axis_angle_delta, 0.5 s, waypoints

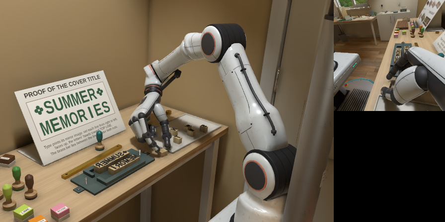R 466 -50 35, -64 6 -77, 6 100 3, 12, tips 21 43 176, 22 91 178, 9 62 105, -14 57 93, -31 55 84. Base. Camera -209 731 571, 60 -71 -37, -75 -66 5

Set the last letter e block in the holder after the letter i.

position: 0.0 0.3 -0.9; rotation: 0.01 -1.00 0.09 0.2; gripper: 1.4; thumb: -0.1 -0.2 0.1; index: -0.1 0.1 0.0; middle: 0.0 0.0 0.1; ring: 0.0 0.0 0.0; little: 0.0 0.0 0.1
base: 0.0 0.0 0.0
